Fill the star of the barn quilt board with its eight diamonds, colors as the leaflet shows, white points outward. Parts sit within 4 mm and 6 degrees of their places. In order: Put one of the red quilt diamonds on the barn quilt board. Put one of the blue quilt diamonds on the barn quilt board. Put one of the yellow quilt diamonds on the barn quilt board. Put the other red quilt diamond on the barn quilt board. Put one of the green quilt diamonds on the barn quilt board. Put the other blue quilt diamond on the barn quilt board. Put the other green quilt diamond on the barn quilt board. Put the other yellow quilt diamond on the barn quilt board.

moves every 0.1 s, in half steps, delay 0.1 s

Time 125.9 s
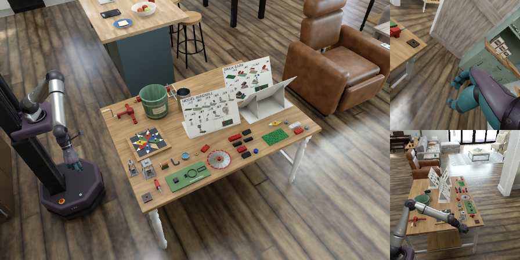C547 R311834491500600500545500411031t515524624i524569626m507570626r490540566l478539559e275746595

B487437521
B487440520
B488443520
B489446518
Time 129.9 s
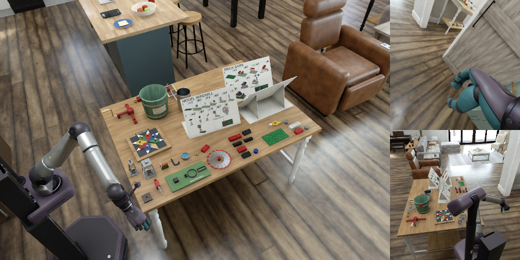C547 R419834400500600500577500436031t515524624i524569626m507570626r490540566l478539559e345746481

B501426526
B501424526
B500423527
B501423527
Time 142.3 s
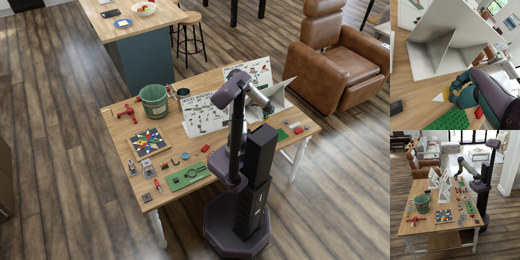C547 R606860609504600498537500593007t515534625i524555625m506556626r490540564l479539557e545742568

R363472466499466494500
R360478470500466496500
R359480472502466495500
R359482477503464496500
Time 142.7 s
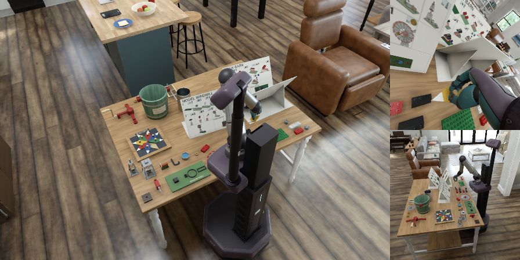C547 R583855604508600499518500598007t515534625i524555625m506556626r490540564l479539557e532733558

R360484478503464496500e445468432
R360486478503462496500e452472433
R360488478503462496500e454474432
R359490477504462498500e455480434
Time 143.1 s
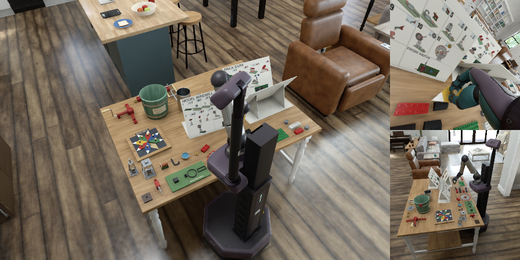C547 R559853600511599502497498600007t515534625i524555625m506556626r490540564l479539557e521728547

R359490477504460498500
R359492472504460500500
R361492471504458500500
R364494468504458500500e452498437
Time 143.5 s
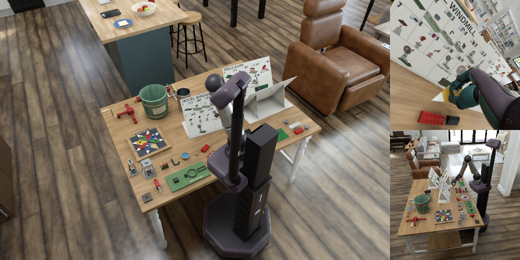C547 R535851597512599507474496597007t515534625i524555625m506556626r490540564l479539557e513725535

R364496465504458500500e443506433
R363496463504458500500e440510432
R363498463504458500500e447512436
R364500465505458502500e446516439
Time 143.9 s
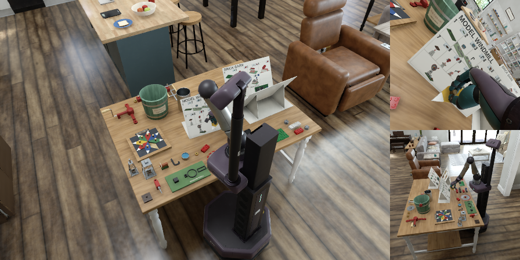C547 R512851591510599512451494587007t515534625i524555625m506556626r490540564l479539557e504725524

R366502464505458502500e451518445
R366504464504456503500
R364504465504456503500
R365508467503458505500
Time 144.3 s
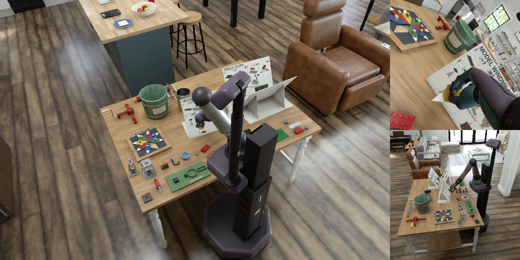C547 R489851585506598517432492572007t515534625i524555625m506556626r490540564l479539557e496728514

R365510469503458505500
R365514474503458505500e468524495
R364514477500458504500
R364516481500458504500
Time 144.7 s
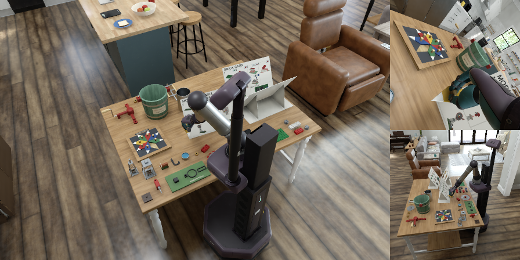C547 R465853580500598520416489553007t515534625i524555625m506556626r490540564l479539557e490731510

R364516485500460504500
R365520487500460504500
R365520492500460504500
R366522493498460505500
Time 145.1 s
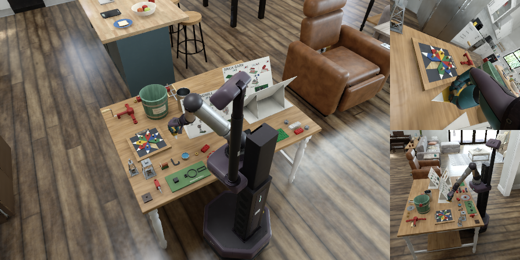C547 R442856578494598519406488532007t515534625i524555625m506556626r490540564l479539557e485736513

R366524496498460505500e464548547
R369526499499462503500e469550556
R376526502499464503500
R394528501499470503500
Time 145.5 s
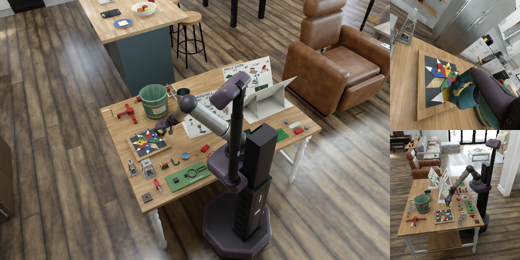C547 R418861577488598516401486510007t515534625i524555625m506556626r490540564l479539557e478744520

R414528501499476503500
R441528500499482503500
R464522501
R484514500
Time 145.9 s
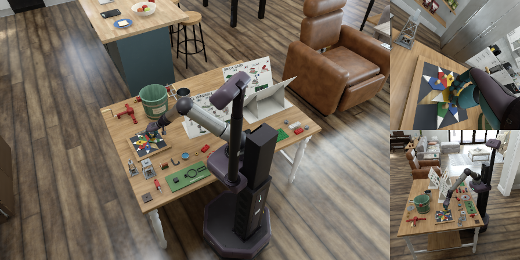C547 R404866577485598513401486496007t515534625i524555625m506556626r490540564l479539557e473753526

R494506501
hold
hold
hold
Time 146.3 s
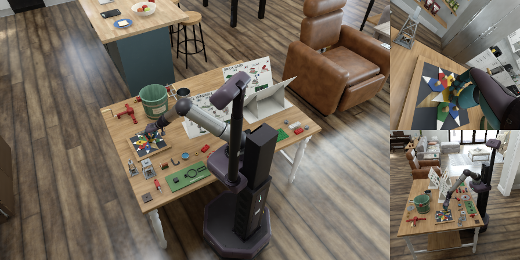C547 R402868577485598513401485495007t515534625i524555625m506556626r490540564l479539557e472755527

hold
hold
hold
R504496500
R505496502
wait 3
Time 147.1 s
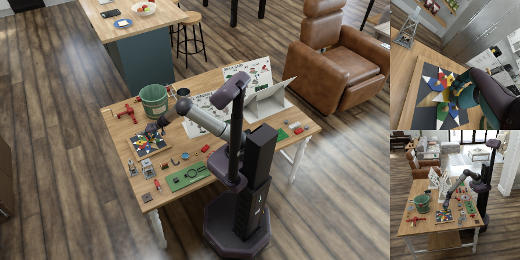C547 R403867578485598513401485495007t515534625i524555625m506556626r490540564l479539557e472755527

hold
R508504486504488498500
R512510475505478497500
R512518475505478497500
R508524486
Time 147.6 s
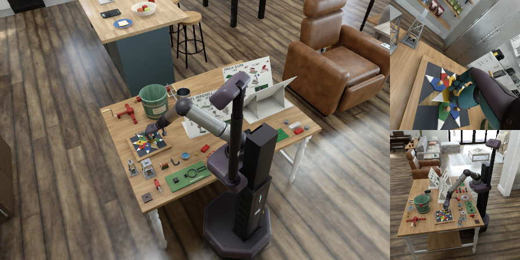C547 R404869575485598514402486488007t515534625i524555625m506556626r490540564l479539557e472755527

R504530495
R504532498
R504532498502500504500
R505528497506500506500
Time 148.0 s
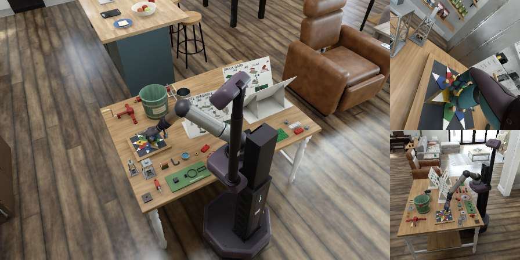C547 R404874574485598514402487484007t515534625i524555625m506556626r490540564l479539557e471758528

R505524497506500506500
R507522496505500504500
R510514492501500502500
R511510492496500497500
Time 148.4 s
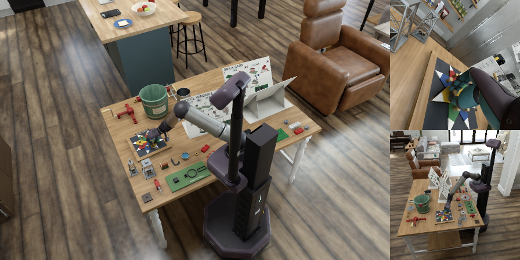C547 R404878574482597517402485484007t515534625i524555625m506556626r490540564l479539557e469761529

R506508494489500488500
R499512503481500478500
R495514507478500473500
R493516508481500474500
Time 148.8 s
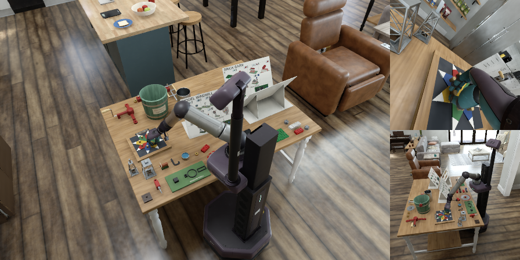C547 R405880573489599510402491485007t515534625i523555625m506556626r490540564l479539557e469762530

R497510506488500482500
hold
R503502501
hold
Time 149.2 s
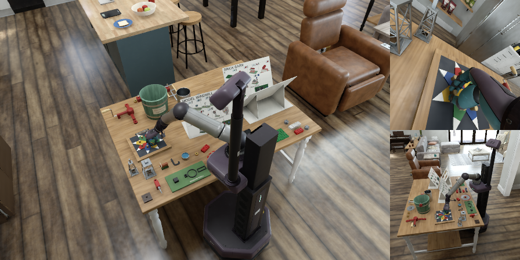C547 R405882574500600503401500485007t515534624i524555625m506556626r490540564l479539557e467766531

hold
Rt499502499m500498499
R504500500t500501500m500499500
Rt500499500i500501500m500501500
R504496500t500497500i500504500m500504500
R503486501t500494500i500506500m500506500
R503468501t500482500i502520500m500517499r500500501l500500501
R504438498499502503500t500480500i500520500m500522499r500500502
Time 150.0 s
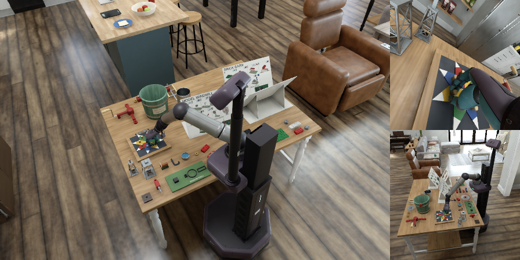C547 R405882574500600503401500485012t515532624i523558625m506560626r490540564l479539557e468766531

R511412494498506501500t500485500i500518500m500517500l500500502e519442469
R530394484498518501500t500494500m500508500e532418450
R547386474497530499500e544402435
R562388468497540499500i500501500
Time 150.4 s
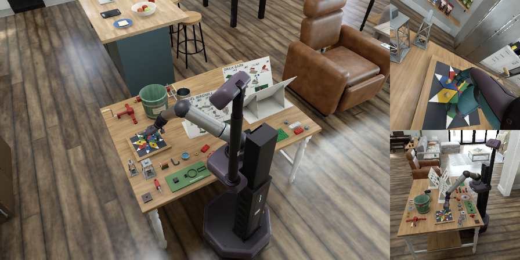C547 R406869573499600502401500488052t515513625i524580625m506580625r490540566l479539559e471757526

R568398465497542499500
R564416467497540499500
R556432469497534499500
R544450476497526499500
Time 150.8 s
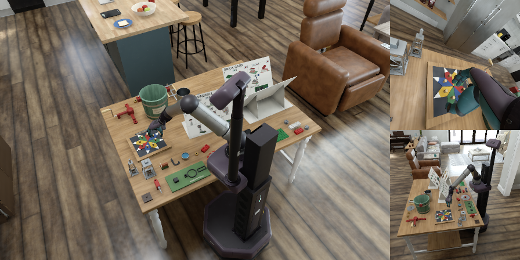C547 R416852567499600501401499511052t515513625i524580625m506580625r490540566l479539559e481740515

R533464484498518501500
R520480491500512500500
hold
hold
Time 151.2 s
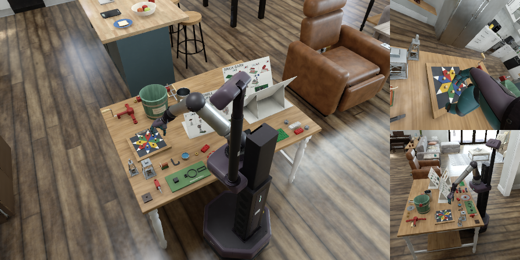C547 R422845564499600500403499524052t515513625i524580625m506580625r490540566l479539559e488733510

hold
hold
hold
hold
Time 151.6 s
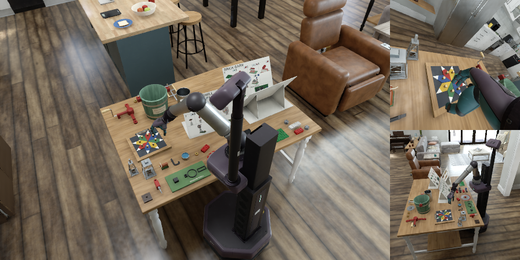C547 R422845564500600500403500525052t515513625i524580625m506580625r490540566l479539559e489732510

hold
hold
hold
hold
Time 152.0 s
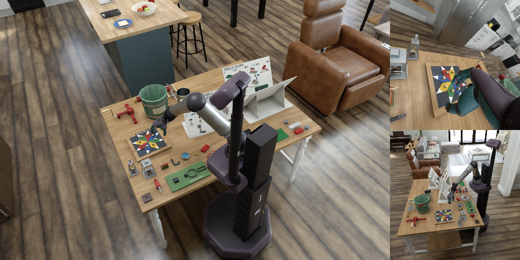C547 R422845564500600500403500525052t515513625i524580625m506580625r490540566l479539559e489732510

hold
hold
hold
hold
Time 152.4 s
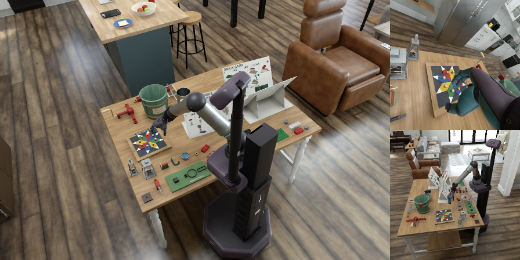C547 R422845564500600500403500525052t515513625i524580625m506580625r490540566l479539559e489732510

done
